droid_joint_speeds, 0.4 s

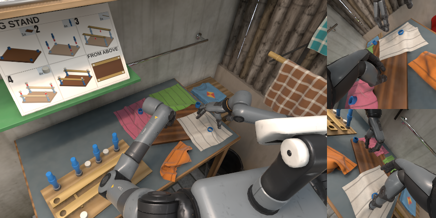R joints 42 70 -51 122 62 -51 21, 554 -149 936, 1 0 -100, 76 65 1, 96, tips 17 -13 122, 29 105 124, 6 107 125, -18 107 121. L joints 35 28 -34 97 50 -71 -8, 606 47 886, 0 0 -100, -59 81 0, 11, tips 17 -33 124, 25 -60 124, 6 -60 124, -14 -60 121. Torso joints 656. Base. Camera -78 283 1730, 67 -20 -71, -22 -97 7

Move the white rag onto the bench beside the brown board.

[-0.09, 0.07, 0.05, -0.24, 0.06, 0.13, -0.06, 0.00, 0.000, 0.000, 0.000, 0.000, 0.000, 0.000, 0.000, 0.000, 0.000, 0.000, 0.000, 0.000, 0.02, -0.22, -0.17, 0.02, -0.42, -0.01, 0.51, 0.89, 0.000, 0.000, 0.000, 0.000, 0.000, 0.000, 0.000, 0.000, 0.000, 0.000, 0.000, 0.000, 0.000, 0.000, 0.000, 0.000]
